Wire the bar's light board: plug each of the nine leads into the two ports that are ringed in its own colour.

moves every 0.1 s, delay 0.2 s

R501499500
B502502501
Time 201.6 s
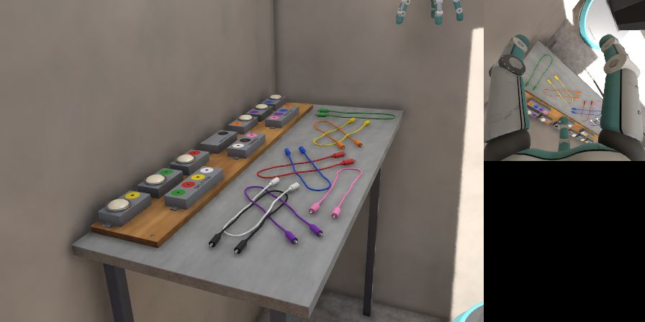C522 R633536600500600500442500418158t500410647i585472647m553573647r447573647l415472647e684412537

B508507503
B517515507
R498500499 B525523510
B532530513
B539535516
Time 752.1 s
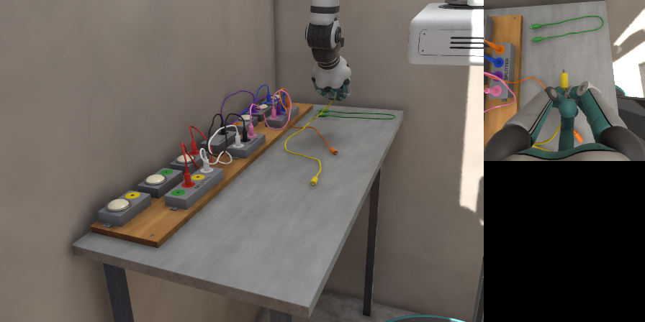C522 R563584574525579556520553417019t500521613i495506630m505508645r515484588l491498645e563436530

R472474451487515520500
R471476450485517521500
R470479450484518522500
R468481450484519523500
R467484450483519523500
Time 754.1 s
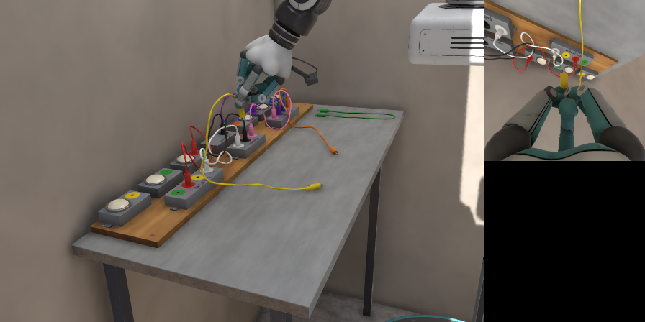C522 R495563484444582513429461441019t500521613i495506630m505508645r515484587l491498645e574418486

R448519472499514509500
R447523477499512508500
R447527483499510508500
R447530490498508507500
R449531496498506507500
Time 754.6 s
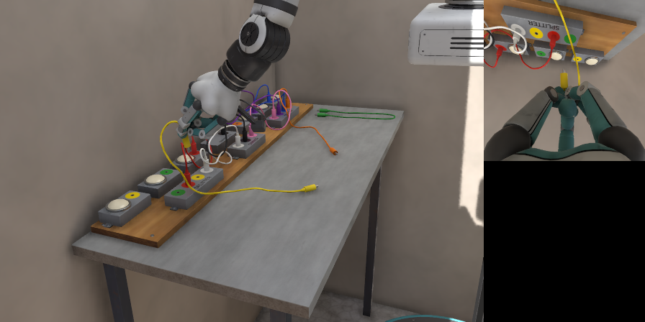C522 R467574469436572527424449459019t500521613i495506630m505508645r515484587l491498645e555437470

R454530502498504506500
R461527506498503505500
R470521507498502504500
R480514507499501504500
R490506505
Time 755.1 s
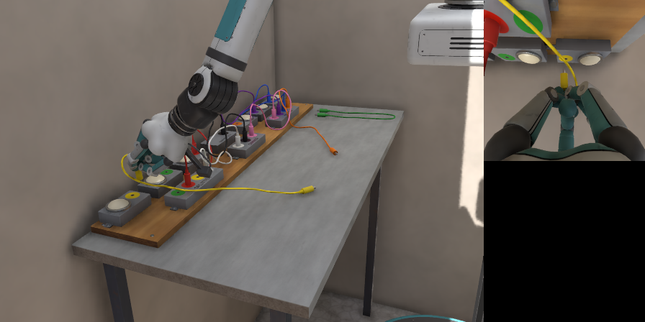C522 R442590468433567532426441468019t500521613i495506630m505508645r515484588l491498645e540462466

hold
hold
hold
R501499501
hold
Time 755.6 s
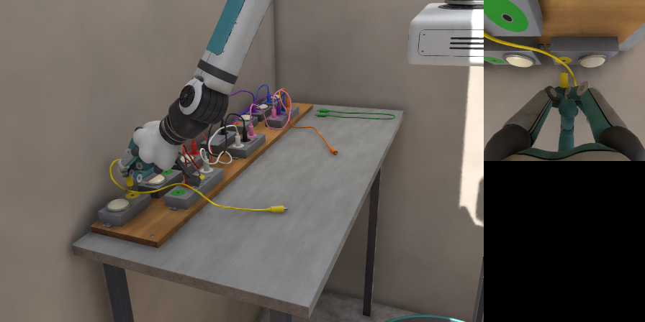C522 R438593470431565532427439469019t500521614i495506629m505508645r515484587l491498645e538468467

hold
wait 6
R502498501
hold
hold
hold
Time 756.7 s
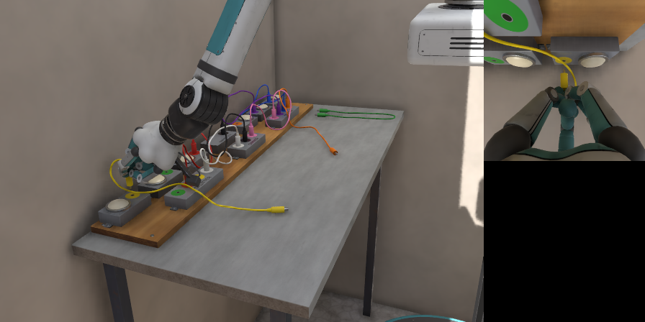C522 R438593470431565532427439469019t500521613i495506630m505508645r515484587l491498645e538468467

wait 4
R502500500
R502502500500501501500
R502503500500501502500
R503504500499501503500
R503504500499501504500
R503504500500501503500
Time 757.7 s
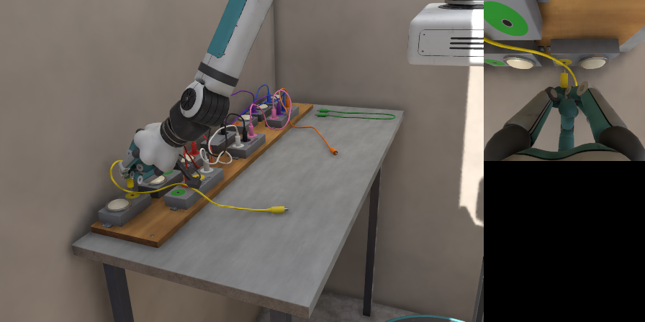C522 R438594470431564533428438469019t500521613i495506630m505508645r515484587l491498645e537469467

R503503500
hold
hold
hold
hold
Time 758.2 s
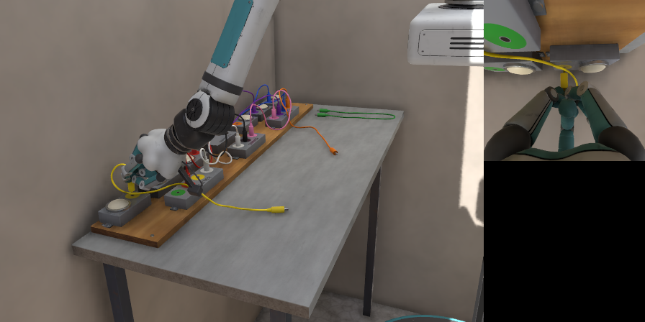C522 R439596470429562533430435470019t500521613i495505630m505508645r515484587l491498645e537472466

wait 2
R501500500
R501501501
R501502501
R502503501
R502503500
R503503500
hold
